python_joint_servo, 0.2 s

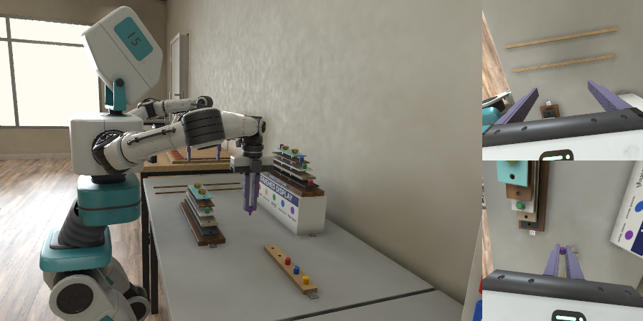R joints 121 54 -116 104 -73 86 -39, 447 -283 127, 0 -1 -100, 100 -9 0, 15. L joints 114 50 -99 96 -74 98 -50, 469 269 179, 0 0 -100, 100 -9 0, 128. Torso joints 302. Base. Camera -3 -1174 477, 41 89 -20, 91 -41 4
right.servo_j([2.118, 0.940, -2.025, 1.818, -1.275, 1.505, -0.683])
right.gripper.move(0.015)
left.servo_j([1.988, 0.875, -1.729, 1.670, -1.293, 1.706, -0.869])
left.gripper.move(0.128)
torso.move(0.302)
base.move(0.000, 0.000, 0.000)

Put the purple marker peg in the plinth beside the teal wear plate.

right.servo_j([2.123, 0.858, -1.974, 1.880, -1.227, 1.500, -0.542])
right.gripper.move(0.000)
